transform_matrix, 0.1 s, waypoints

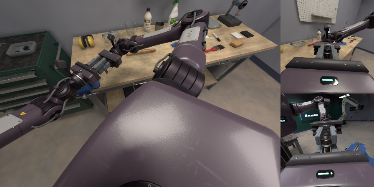R 419 -246 216, 3 100 0, 100 -3 0, 19. L 418 -287 250, -3 -100 0, -100 3 0, 21. Camera 86 -61 560, 23 -43 -87, -88 -47 0
right matrix: -0.004 1.000 0.030 0.419 -0.003 -0.031 1.000 -0.246 1.000 0.004 0.003 0.216; gripper: 0.019
left matrix: 0.000 -0.999 -0.033 0.418 0.001 0.033 -0.999 -0.287 1.000 0.000 0.001 0.250; gripper: 0.021

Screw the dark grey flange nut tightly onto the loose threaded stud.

right matrix: -0.001 0.999 0.046 0.428 -0.002 -0.046 0.999 -0.289 1.000 0.001 0.002 0.216
left matrix: 0.002 -0.999 -0.045 0.418 -0.001 0.045 -0.999 -0.287 1.000 0.002 -0.001 0.250; gripper: 0.000
